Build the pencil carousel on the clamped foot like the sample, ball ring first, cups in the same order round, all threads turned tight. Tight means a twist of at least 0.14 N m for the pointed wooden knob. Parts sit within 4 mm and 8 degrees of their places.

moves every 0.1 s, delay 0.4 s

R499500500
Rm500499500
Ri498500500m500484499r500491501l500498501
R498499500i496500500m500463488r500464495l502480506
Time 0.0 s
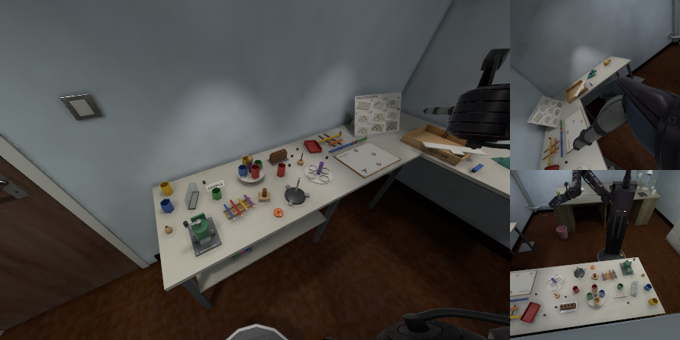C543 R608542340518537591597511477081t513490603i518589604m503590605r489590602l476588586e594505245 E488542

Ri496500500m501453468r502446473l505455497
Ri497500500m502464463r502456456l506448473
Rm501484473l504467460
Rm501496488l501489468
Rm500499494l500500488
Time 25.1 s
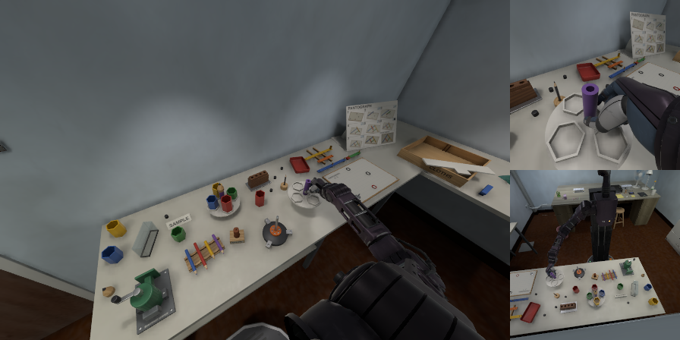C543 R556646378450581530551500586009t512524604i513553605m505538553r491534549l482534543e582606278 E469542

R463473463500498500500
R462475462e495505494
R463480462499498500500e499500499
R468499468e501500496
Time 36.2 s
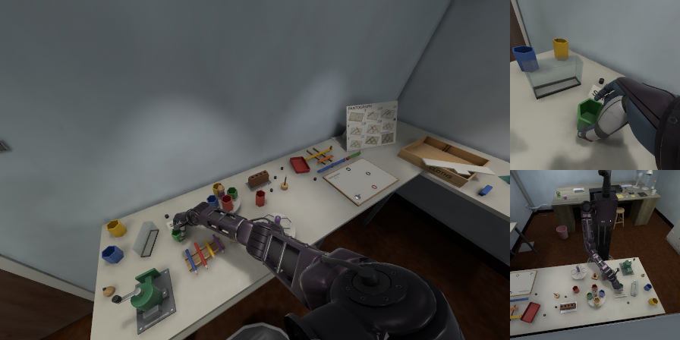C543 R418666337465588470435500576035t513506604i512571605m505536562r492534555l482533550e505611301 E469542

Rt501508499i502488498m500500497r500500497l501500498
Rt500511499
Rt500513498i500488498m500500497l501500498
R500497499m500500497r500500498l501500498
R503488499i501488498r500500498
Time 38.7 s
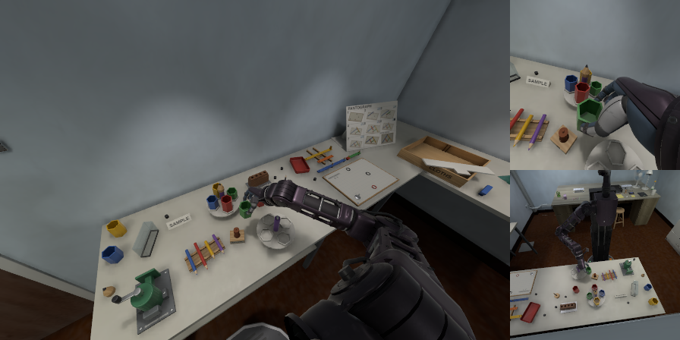C543 R493631344455588487471500596026t513512605i513564605m505538553r491535547l482535543e579597296 E469542

R533491503500505500500e515498474
R544495504500507500500
R542512503500507499500
R528534501500505499500
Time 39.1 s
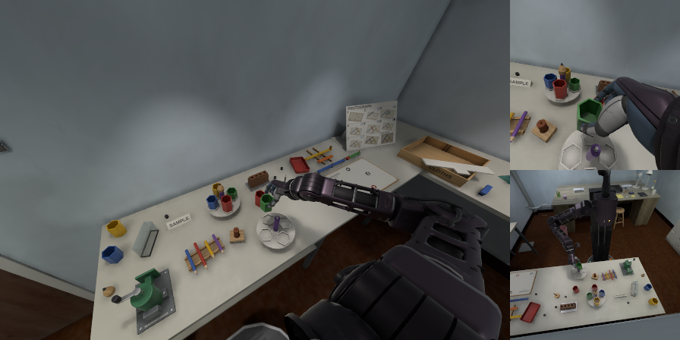C543 R511623346454589491481500598026t513512605i513564605m505538553r491535547l482535543e593577292 E469542

R512549501
R503553501
R499546500
R499533499
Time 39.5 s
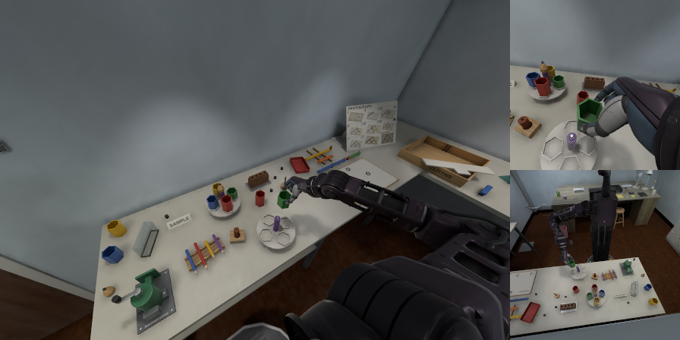C543 R527623348453588495489500599026t513512605i513564605m505538553r491535547l482535543e598579280 E469542

R499519499
R499507499
hold
hold
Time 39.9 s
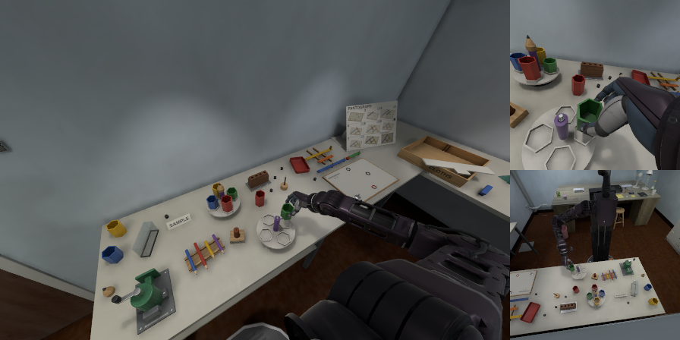C543 R530643348453588496491500600026t513512605i513564605m505538553r491535547l482535543e596587278 E469542

hold
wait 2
R499500500
R499500501
hold
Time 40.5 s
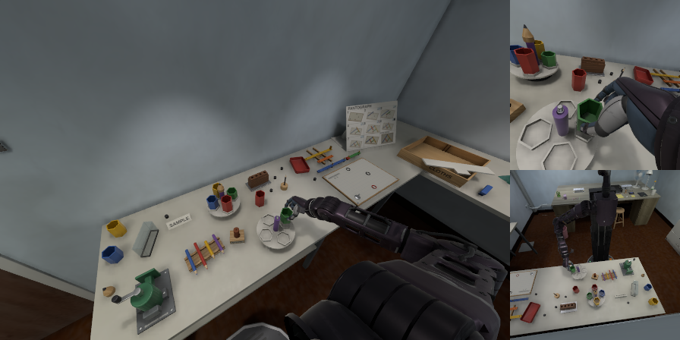C543 R530648348454589496491500600026t513512605i513564605m505538553r491535547l482535543e595590277 E469542

R499499500t502512498r500501500
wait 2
R500504499500502500500
R500511498500504500500
R500515498
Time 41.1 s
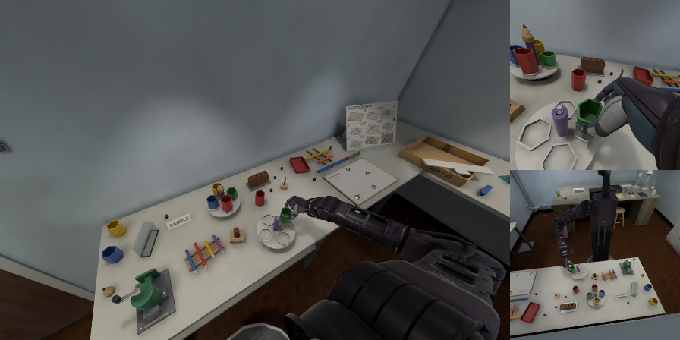C543 R530648348454589496491500600026t513512605i513564605m505538553r491535547l482535543e595590278 E469542

R499515500
R499513500
R499510500
R500506499
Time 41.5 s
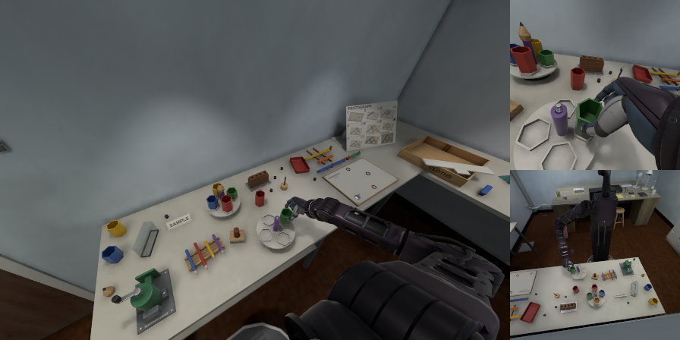C543 R531650348454588497494500600026t514512604i513564605m505538553r491536547l482535543e594593276 E469542

hold
hold
hold
R499500500500501500500t500508499i501492499
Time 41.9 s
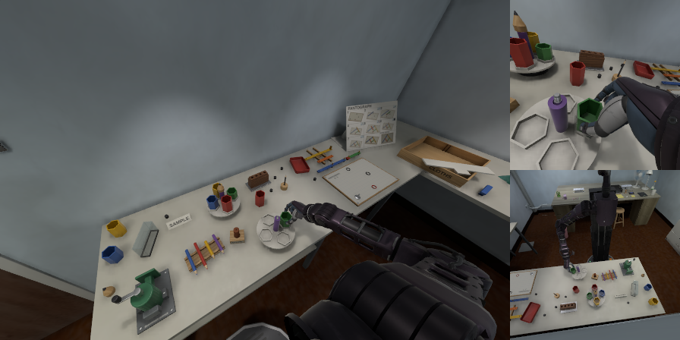C543 R531656348453588497495500600026t514512604i513564605m505538553r491536547l482535543e592596275 E469542

Rt500502500i500498500
Rt500498500i500502500
R499497500t500496500i500504500
R498487501500499500500t500494500i500507500m500500501r500500501l500500501
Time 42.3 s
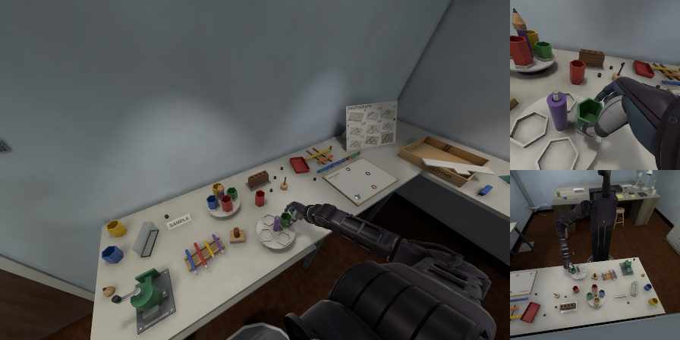C543 R531657348453588497495500600026t514512604i513564605m505538553r491536547l482535543e592596275 E469542

R497477504500498500500t500494500i500508500m500499504l500500502
R492473518500495502500t499497500m500499506r500498505l500499502
R486474533499492504500m500499506r500499503l501498505
R484484545498490504500m500500505l500499503e484486546
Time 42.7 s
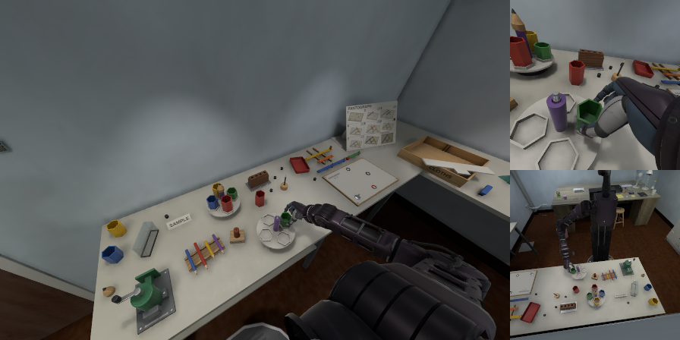C543 R531656348453588498496500600031t514509604i513567605m505538553r491536547l482535543e592597275 E469542

R484494551499488505500r500500502e470512538
R481499552499487506500m500500502l500500501
R479499551500487506500
R480499541500489505500r500500502l501500501
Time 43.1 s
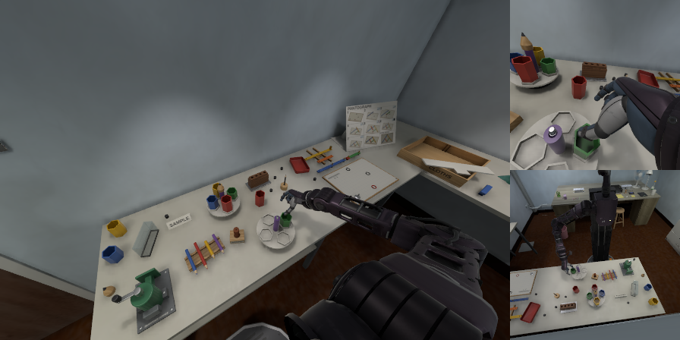C543 R527645358451587493487501599038t513505604i512574605m505536559r491534551l482533547e592588285 E469542

R484499529500492504500l501500501
R491500515500495502500r500500502l500500501
Rl500500501
hold
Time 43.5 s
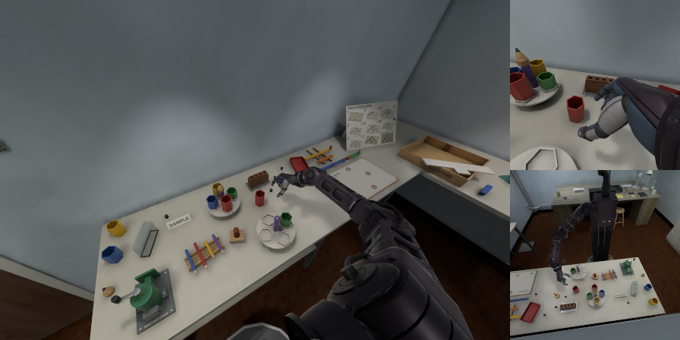C543 R520645378446582482469501595038t513505604i512574605m505536562r492534553l482533548e575596300 E469542

hold
R500499499
hold
hold
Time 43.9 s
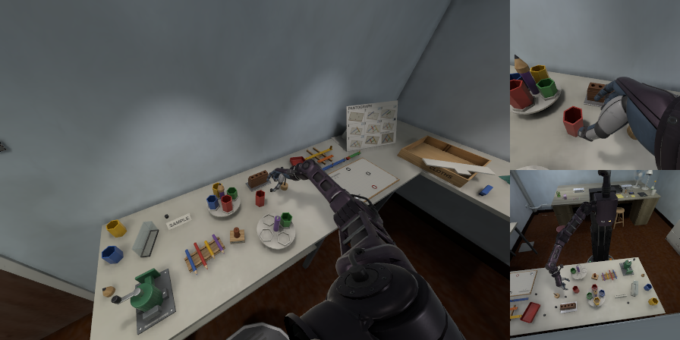C543 R517645384445581478463500593038t513505604i512574605m505536562r492534555l482533549e563598308 E469542

R495505499t500498500i500502500
R489512499
R482518498501500500500
R479522497
R481522496
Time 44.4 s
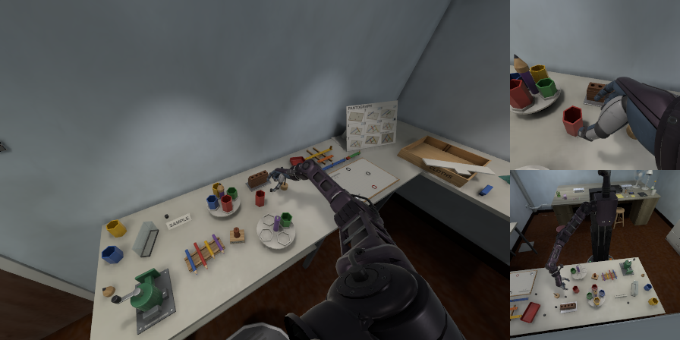C543 R517645384445581478463500593038t513505604i512574605m505536562r492534555l482533550e563598308 E469542

R484519496
R488516496
R491512496
R494507497
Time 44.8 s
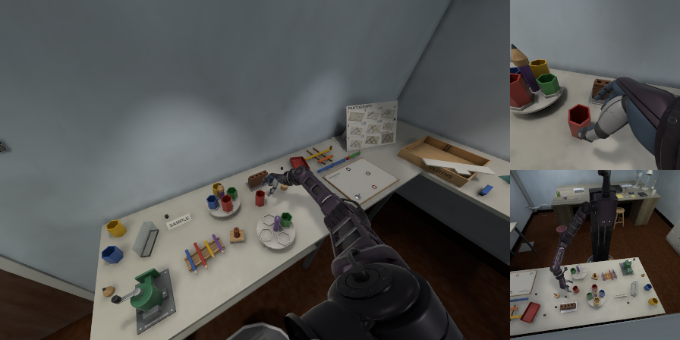C543 R510653384445581479463500593040t512503604i512576605m505536562r492534555l482533550e557601309 E469542

hold
hold
hold
hold
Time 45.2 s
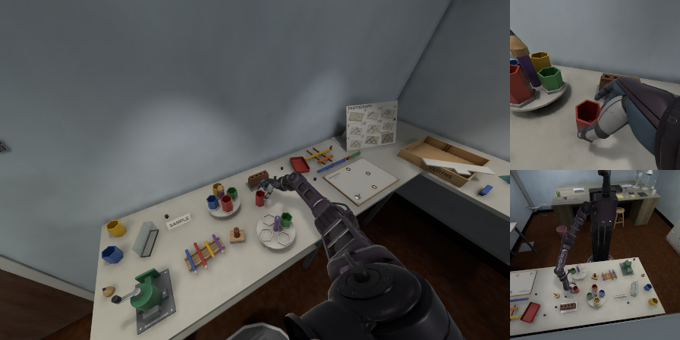C543 R505660382445581479463500593040t512503604i512576605m505536562r492534555l482533550e552604309 E469542

hold
hold
R500498498
hold
R500499498
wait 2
Rt500506500i500493500
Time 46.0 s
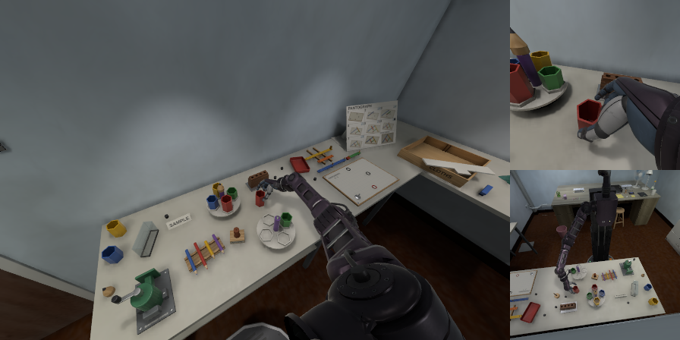C543 R505660382445581479463500593040t512503604i512576605m505536562r492534555l482533550e551605309 E469542

Rt500512500i500487500
Rt500512500i500487500
Rt500509500i500495500
Rt500499500
Rt501503499i501494499m500500499
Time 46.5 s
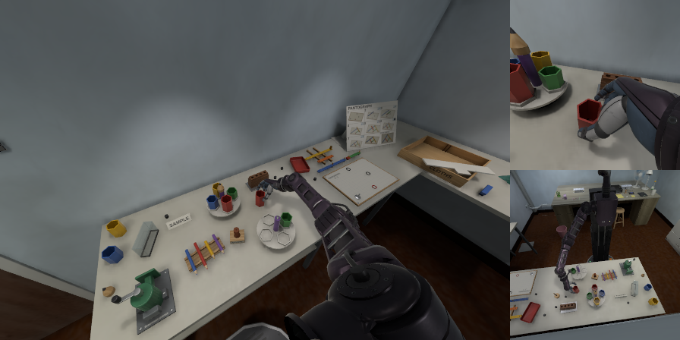C543 R505660382445581479463500593036t512506604i512572605m505536562r492534555l482533550e552605308 E469542

Rt501507499i502488499m500500497r500500498l500500498
Rt501511499l501500498
Rt501513498i501488498m500500497r500500498
R499497499500501500500t501514498i501488498m500500497r500500498l501501498
R500487499500503500500r500500498
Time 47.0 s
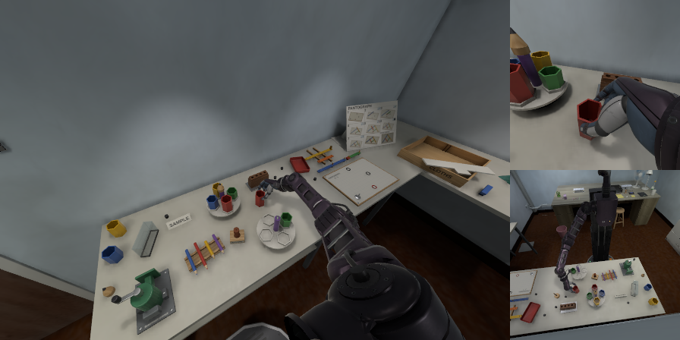C543 R505660382445581479463500593027t512511605i512565605m505536562r492534555l482533550e552605308 E469542

R500474499500505500500i501487498m500500497r500500498l500500498
R501458498500508500500
R500448497500510500500m500500498r500500498l500500498
R500443495500511500500
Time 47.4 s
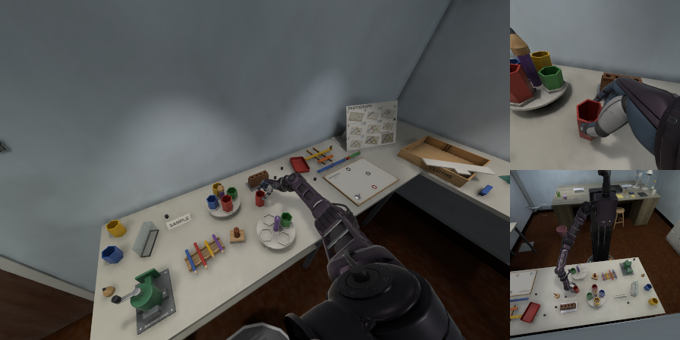C543 R505660382445581479464500593025t513512604i513564605m505536558r492534553l482533547e552605308 E469542

R501444492500513500500m500501498r500500498l500500498e533472497
R507451480500514501500e537472490
R513460467499514501500
R518473455499514501500r500501499l500501499
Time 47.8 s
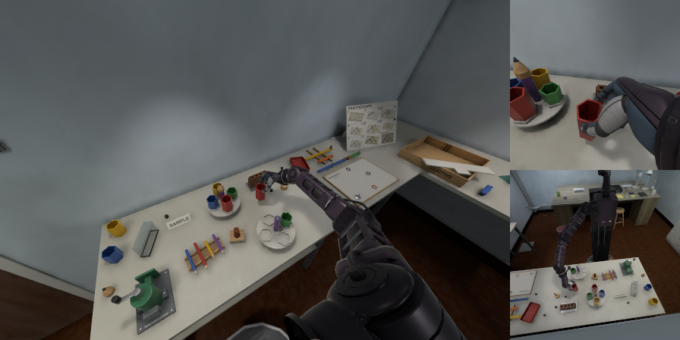C543 R505647382444581484472500596025t513512604i513564606m505536555r492534551l482534546e564600306 E469542

R520486450500513501500
R517494451499510501500
R513496457499508501500e523489471
R513497460499508501500r500501499e516514461
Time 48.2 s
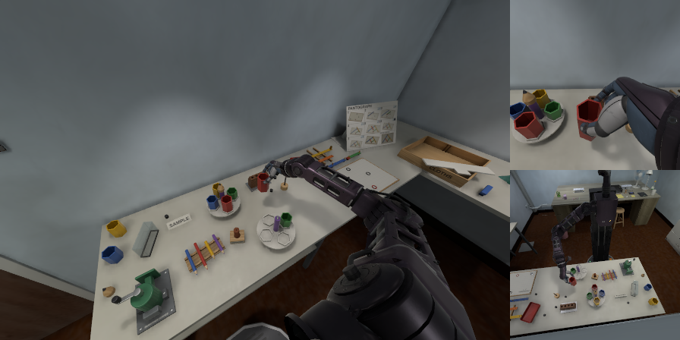C543 R509624375442582497494500600026t513512604i513564606m505537553r492534549l482534544e580589301 E469542

R519497455499510500500
R523500450499512500500
R523511450500515499500
R519525458500516499500
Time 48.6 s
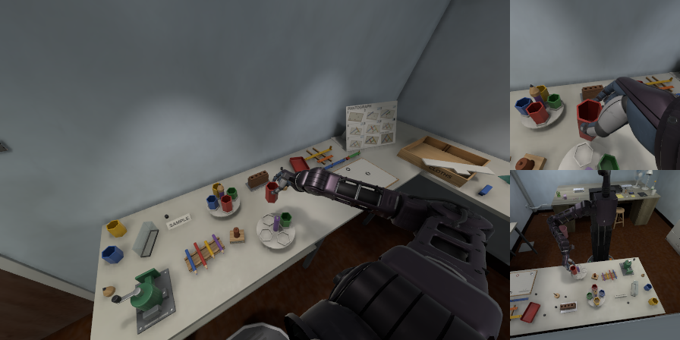C543 R516620356442581506509499600026t513512604i513564606m505537553r492535548l482535543e594579290 E469542

R511541474499515500500
R504549488499513500500e479534465
R500543496499509500500e480527479
R499529499499506500500e485518487
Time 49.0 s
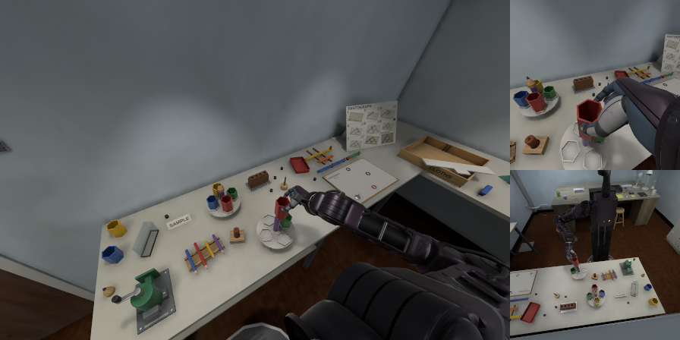C543 R524621337443581516526499597026t513512604i513564606m505537553r492536547l482535543e597591266 E469542

R499514500
hold
R499500500500500499500
hold
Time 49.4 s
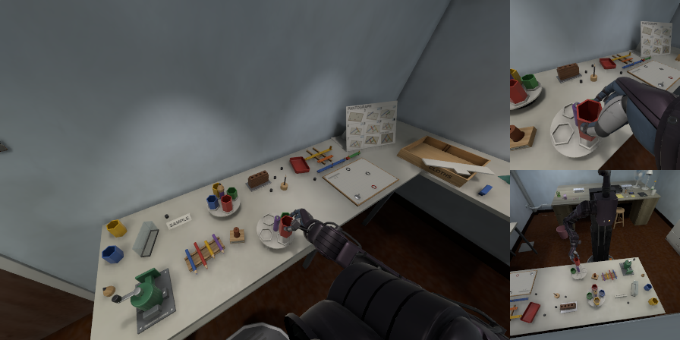C543 R528638330447581525543500590026t513512604i513564606m505537553r492536547l482535543e590605250 E469542

hold
hold
hold
hold
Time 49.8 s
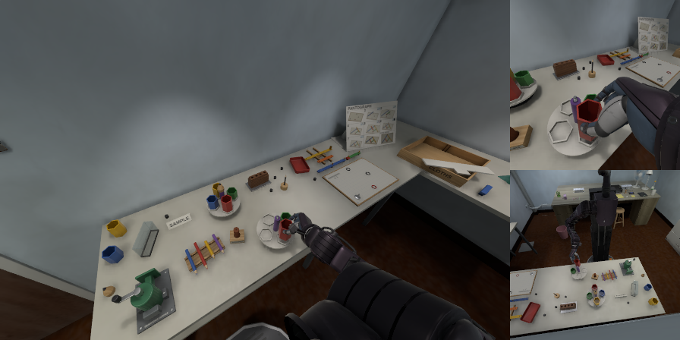C543 R528641330447581526545500589026t513512604i513564606m505537553r492536547l482535543e588607249 E469542

R499500501
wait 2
R498508500
R498515501500501500500
R498516501
R499514500
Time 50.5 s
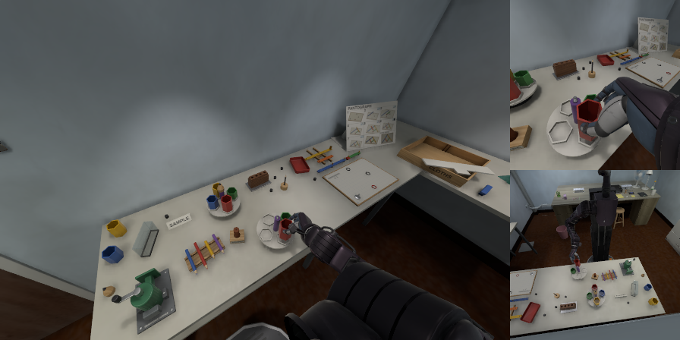C543 R528641330448581526545500589026t513512604i513564606m505537553r492536547l482535543e587607249 E469542

R499511499
R499509499
R499505500
hold
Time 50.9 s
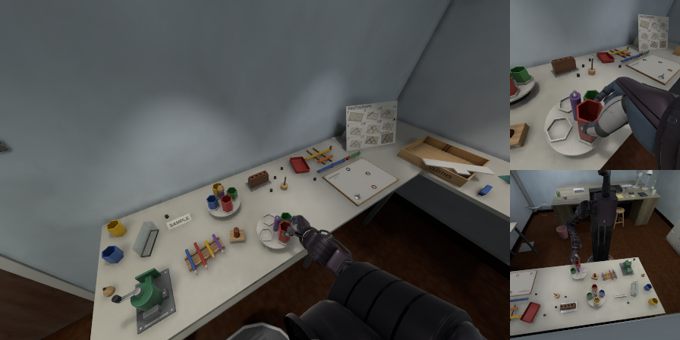C543 R527647331448581527546500589026t513512604i513564606m505537553r492536547l482535543e585610248 E469542

hold
hold
Rt500506499i501493499
Rt501500500i500499500
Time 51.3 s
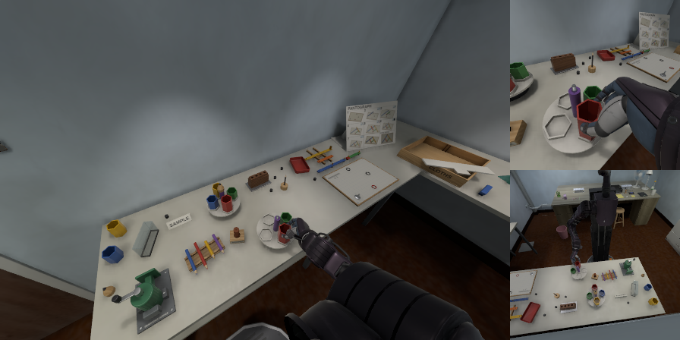C543 R528650331448581527546500589026t513512604i513564606m505537553r492536547l482535543e584611246 E469542

Rt500498500i500502500
R499498500t500496500i500505500
R499491500t500492500i500510500m500500502r500500501l500500501
R501483501m500500505r500497503l501498502
R505472505t500497500i500505500m500499506r500498505l500499504e515485512
R510466510m500499506r500499503l500499503e520479517
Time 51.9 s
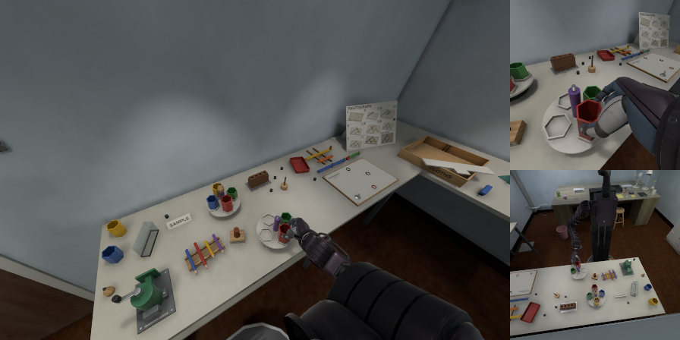C543 R528650331448581527546500589028t513510604i513565606m505537553r492536547l482535543e584611246 E469542

R516467515m500500504r500500502e521475518
R520472518t500501500m500500503r500500502l500500501e519475516
R518480517l500500501e514479512
R513488512r500500502l500500501e509486507
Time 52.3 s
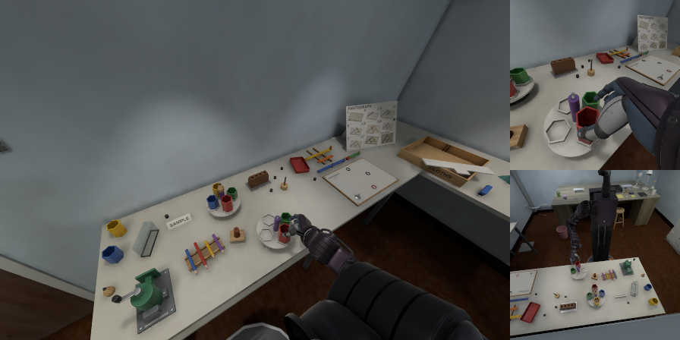C543 R529643332448581527546500589040t513503604i513574606m505537557r492534550l482533545e587608249 E469542

R506494506r500500503l501500503e505493503
R501498502
hold
hold
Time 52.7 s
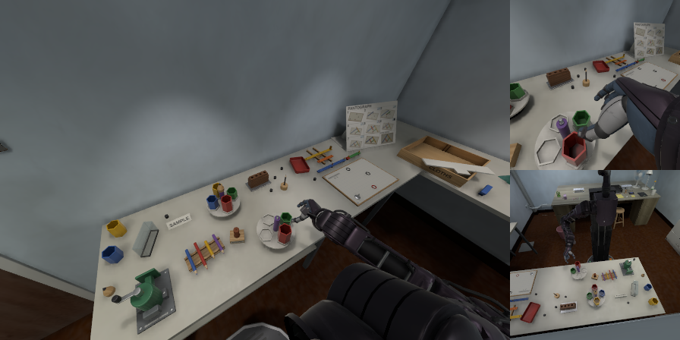C543 R536631338448581527546500589038t513505604i513574606m505536562r492534553l482533547e594598255 E469542

B500504504
B502515514
B503530529
B504544543
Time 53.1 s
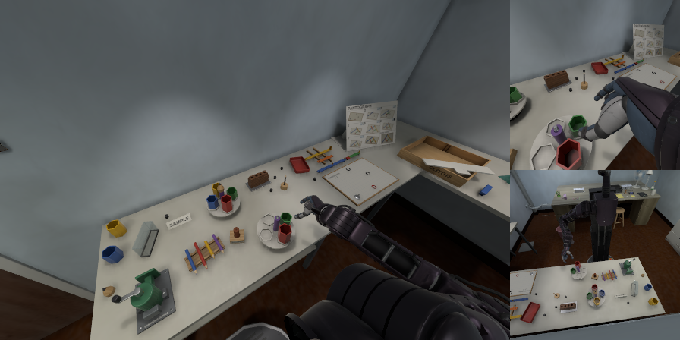C543 R538630340448581527546500589038t513505604i513574606m505536562r492534556l482533550e596596256 E469542

B505552551
B505555553
B504552550
B504543542
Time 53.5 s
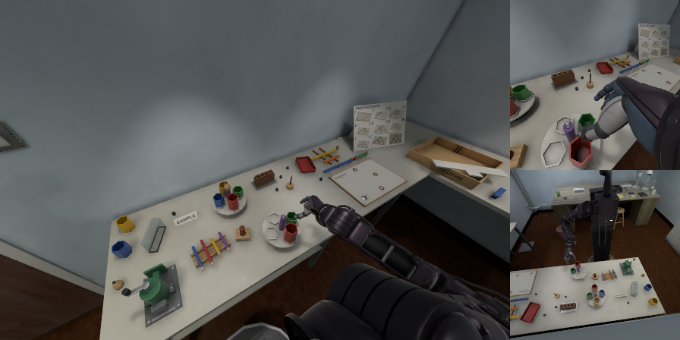C543 R537630339447581527546500589038t513505604i513574606m505536562r492534556l482533550e593596256 E469542

B503531531
B501515515
B502508509
B507515517
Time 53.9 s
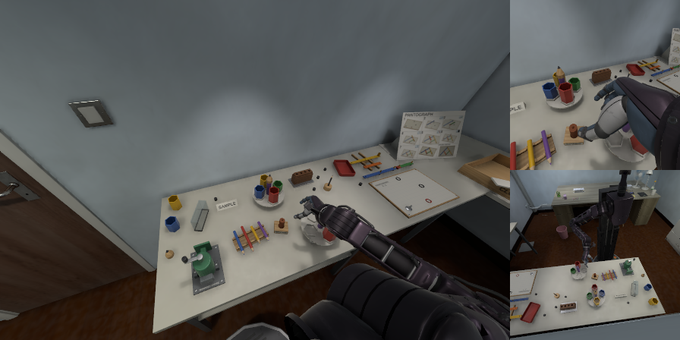C543 R539630340448581527546500589038t513505604i513574606m505536562r492534556l482533550e597596256 E469542

B512530533
B516544546
B519551553
B519552555
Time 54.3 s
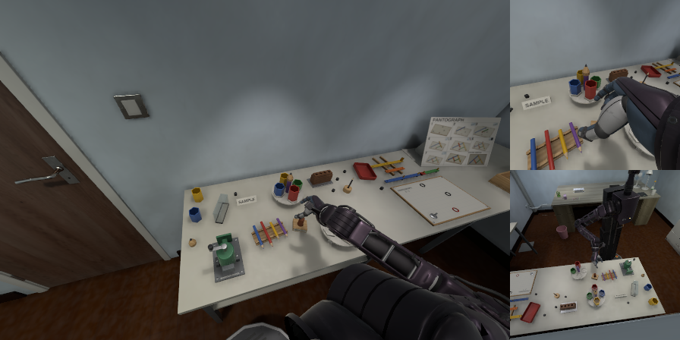C542 R539630340448581527546500589038t513505604i513574606m505536562r492534556l482533550e596596257 E469542

B517548551
B514539542
B510526528
B505511513
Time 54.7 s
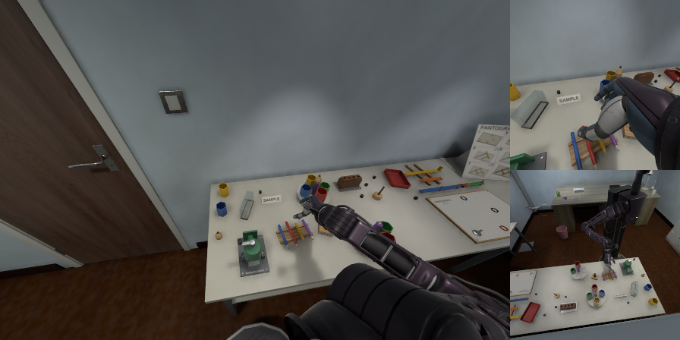C543 R538630339448581527546500589038t513505604i513574606m505536562r492534556l482533550e595597256 E469542

hold
hold
hold
hold
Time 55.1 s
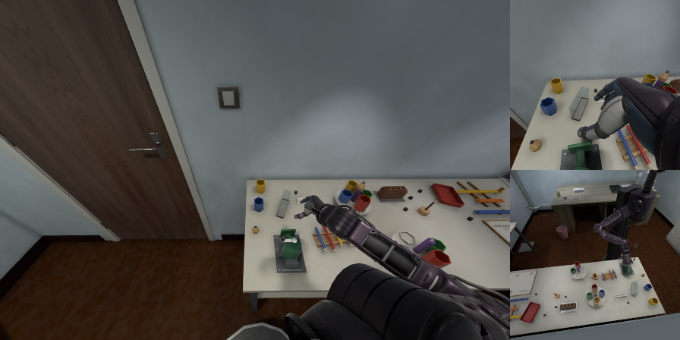C543 R539630340448581527546500589038t513505604i513574606m505536562r492534556l482533550e598596256 E469542

hold
hold
hold
hold
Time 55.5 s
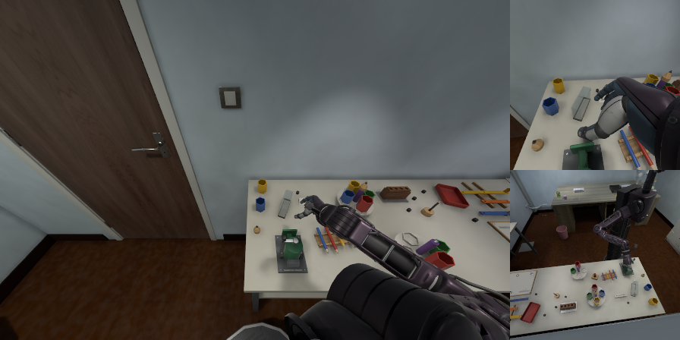C543 R538630340448581527546500589038t513505604i513574606m505536562r492534556l482533550e595596256 E469542

hold
hold
R495502509500499499500t500499500i500501499
R491505520
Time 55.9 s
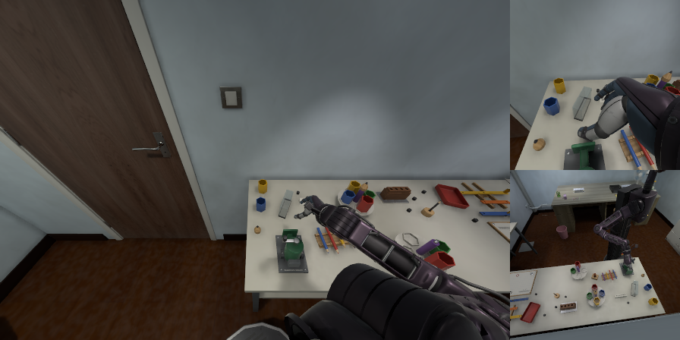C543 R538630340448581527546500589038t513505604i513574606m505536562r492534556l482533550e596596256 E469542

R486509533499498498500i500501500
R483511541498497497500
R481511545499497497500e485500549
R481512546499497497500
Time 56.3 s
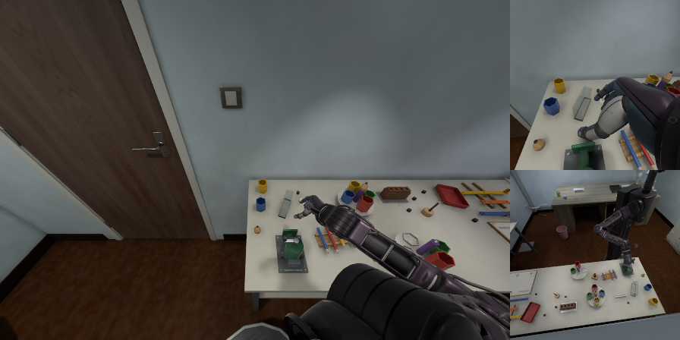C542 R538630341448581527546500589038t513505604i513574605m505536562r492534556l482533550e595597258 E469542

R481512546499497497500
R481512546499497497500
R480512546499497497500
R480512546499497497500
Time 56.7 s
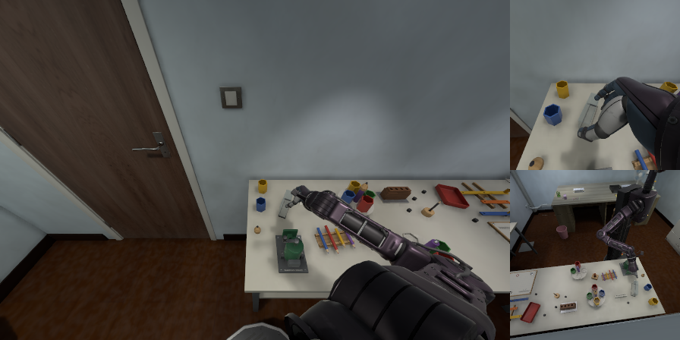C543 R532635357450583523542500591039t513504604i513575605m505536562r492534556l482533550e590598275 E469542

R481511545499497497500
R482511542499497498500
R485509532499498498500
R489506522500498498500
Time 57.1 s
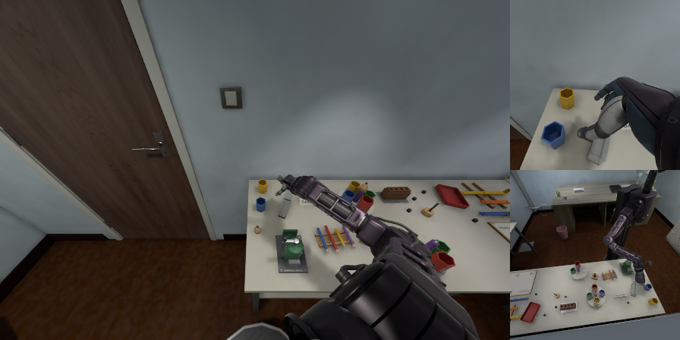C543 R524640376453586520538500592039t513504604i513575605m505536562r492534556l482533550e578602292 E469542

R493502511
hold
hold
hold
